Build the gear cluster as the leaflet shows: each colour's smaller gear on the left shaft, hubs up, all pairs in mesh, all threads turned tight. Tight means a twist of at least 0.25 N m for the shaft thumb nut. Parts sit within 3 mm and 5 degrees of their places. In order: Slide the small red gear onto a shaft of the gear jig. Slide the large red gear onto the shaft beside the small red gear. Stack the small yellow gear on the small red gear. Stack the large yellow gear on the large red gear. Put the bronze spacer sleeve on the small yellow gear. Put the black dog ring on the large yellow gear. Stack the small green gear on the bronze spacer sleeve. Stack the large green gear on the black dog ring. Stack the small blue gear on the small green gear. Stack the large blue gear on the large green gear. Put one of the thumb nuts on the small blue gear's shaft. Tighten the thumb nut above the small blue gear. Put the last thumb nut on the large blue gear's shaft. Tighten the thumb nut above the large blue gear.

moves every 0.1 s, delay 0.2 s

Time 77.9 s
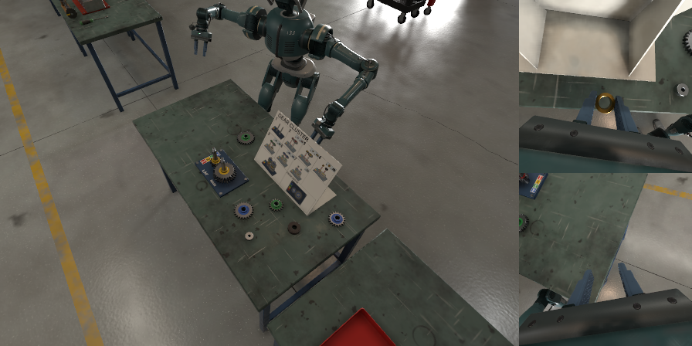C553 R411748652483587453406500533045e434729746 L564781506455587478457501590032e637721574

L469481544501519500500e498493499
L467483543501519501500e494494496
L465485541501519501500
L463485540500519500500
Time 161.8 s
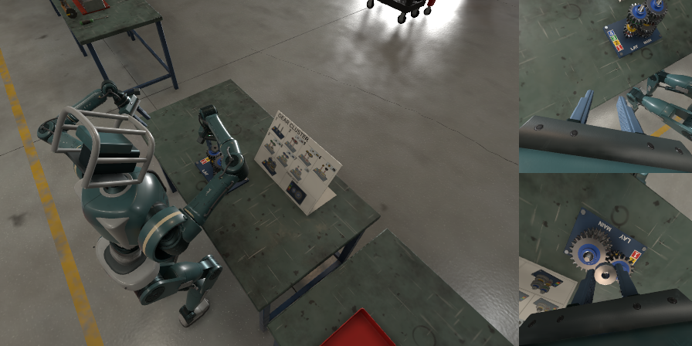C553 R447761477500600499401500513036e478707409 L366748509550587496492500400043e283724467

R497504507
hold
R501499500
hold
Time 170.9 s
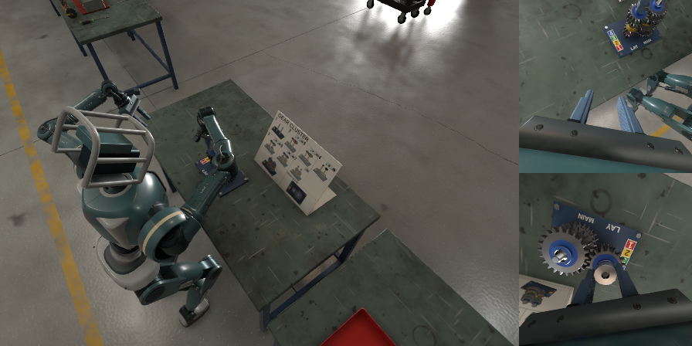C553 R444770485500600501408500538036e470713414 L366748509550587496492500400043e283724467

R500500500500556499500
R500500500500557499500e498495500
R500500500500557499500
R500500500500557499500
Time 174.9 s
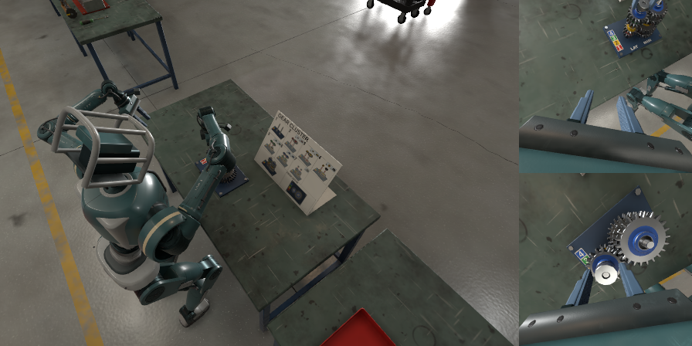C553 R444770485500600500531499405047e467705415 L366748509550587496492500400043e283724467

R500500500500443500500
R500500500499443500500
R500500500499444500500
R500500500500443500500
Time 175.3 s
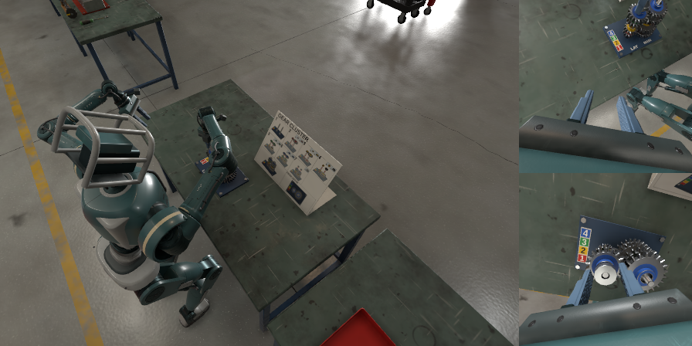C553 R444770485500600500593500464047e469707415 L366748509550587496492500400043e283724467

R500500500500444500500
R500500500500444500500
R500501500500443500500
R500500500499443500500
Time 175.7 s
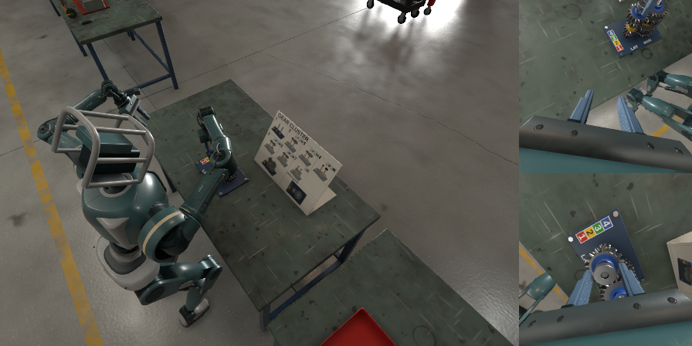C553 R444770485500600500588500547047e469709415 L366748509550587496492500400043e283724467

R500500500499443500500
R500500500499443501500
R500500500499443501500
R500500500500444500500
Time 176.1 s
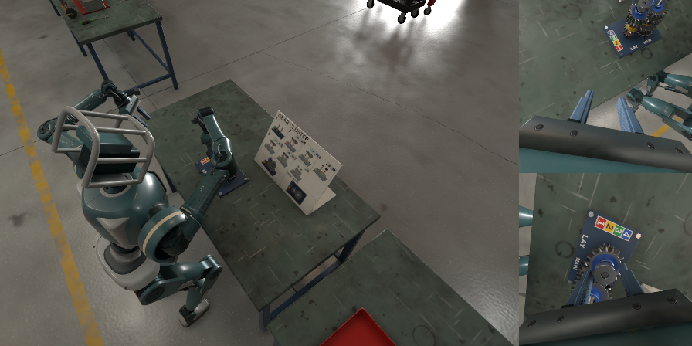C553 R444770485501600500521500598047e470711415 L366748509550587496492500400043e283724467

R500500500500444500500
R500500500499443500500
R500500500499447500500
R500500500500467500500
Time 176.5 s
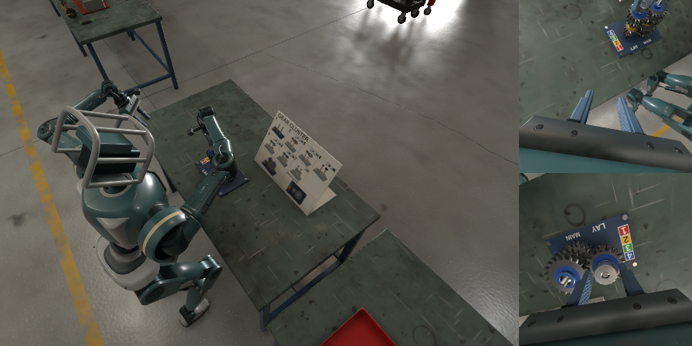C553 R444770485500600500438500579047e470712415 L366748509550587496492500400043e283724467

R500500500500489500500
hold
R500500500500500500500
hold
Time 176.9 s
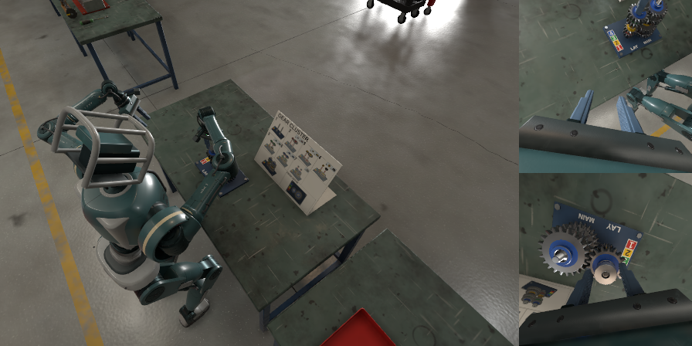C553 R444770485500600500408500538047e470713415 L366748509550587496492500400043e283724467

R500500500500500500460
R500500500500500500460
R500500500500500500460
R500500500500500500462
hold
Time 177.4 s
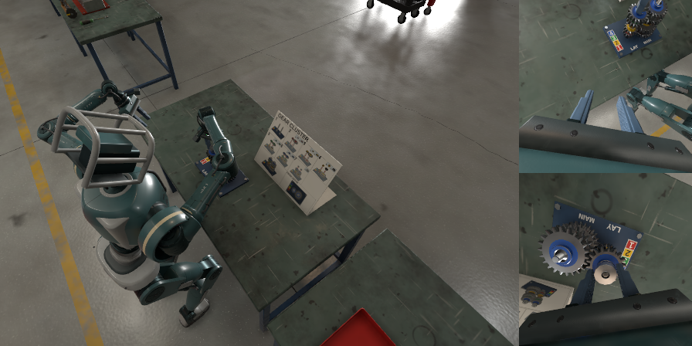C553 R444770485500600500407500538036e470713415 L366748509550587496492500400043e283724467

hold
R500500500500504500500
R500500500500525500500
R500500500500546500500e499496500
R500500500501555500500
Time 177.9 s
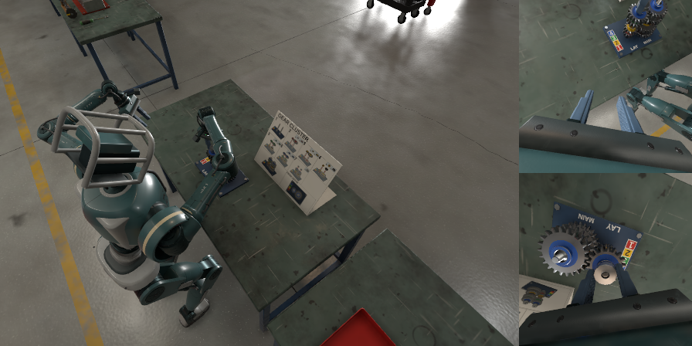C553 R444770485500600500408500540036e470713415 L366748509550587496492500400043e283724467

R500500500501557500500
R500500500501557500500
R500500500501556499500
R500500500501556499500
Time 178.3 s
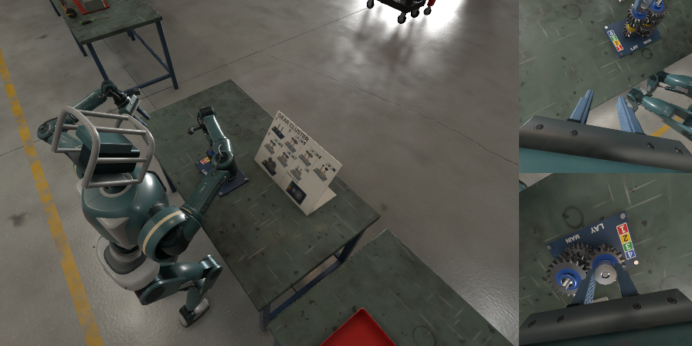C553 R444770485500600500474500596036e470712415 L366748509550587496492500400043e283724467

R500500501501557499500
R500500501501557499500e498494500
R500500501501557499500
R500500501501557499500
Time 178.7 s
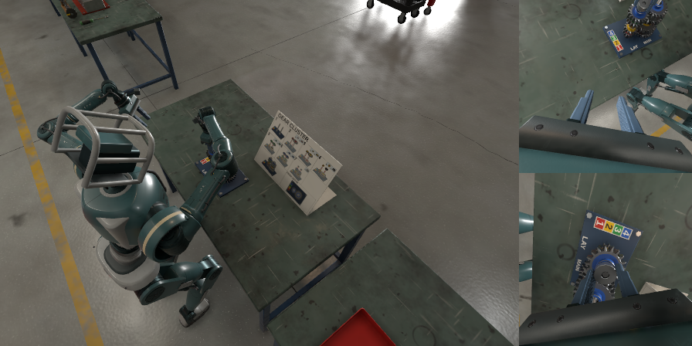C553 R444770485500600499547501588036e470711415 L366748509550587496492500400043e283724467

R500500501501557499500
R500500501501557499500
R501500501501557498500
R501500501501557498500
